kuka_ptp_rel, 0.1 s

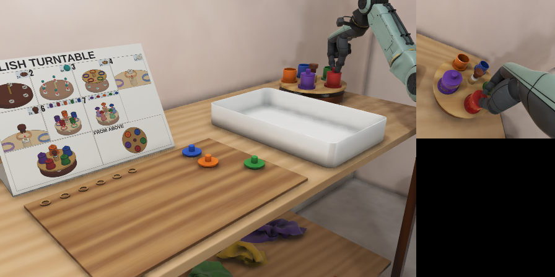R joints 30 16 112 0 -89 0, 584 -267 933, 3 -2 -100, 87 -50 4, 0, tips 20 43 148, 21 72 150, 8 54 76, -13 51 68. Torso joints 645. Base. Camera -123 1044 1245, 67 -64 -38, -69 -72 -1

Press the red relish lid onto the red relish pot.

GRIP(0.0)
SET_thumb({thumb_x -1.0, thumb_y -6.0, thumb_z 1.0})
SET_index({index_x -1.0, index_y 6.0, index_z 2.0})
